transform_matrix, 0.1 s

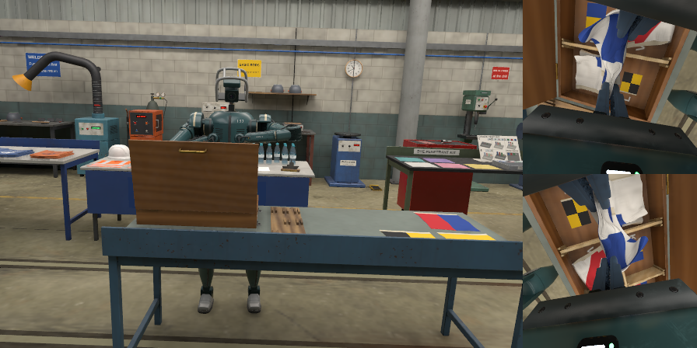R 371 -51 208, 25 11 -96, 97 -6 24, 4. L 380 40 213, 25 -15 -96, -96 6 -26, 5. Base. Camera 2497 174 663, -98 1 -20, 0 100 3
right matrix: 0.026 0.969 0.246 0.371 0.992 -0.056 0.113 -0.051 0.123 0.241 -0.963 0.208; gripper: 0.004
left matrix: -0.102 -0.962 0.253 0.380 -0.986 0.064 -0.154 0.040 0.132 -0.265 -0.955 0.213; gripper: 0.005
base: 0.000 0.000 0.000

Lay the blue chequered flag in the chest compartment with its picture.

right matrix: 0.027 0.969 0.246 0.371 0.993 -0.055 0.109 -0.051 0.119 0.242 -0.963 0.207; gripper: 0.000
left matrix: -0.101 -0.962 0.254 0.380 -0.986 0.063 -0.153 0.041 0.131 -0.266 -0.955 0.213; gripper: 0.000
base: 0.000 -0.026 0.000
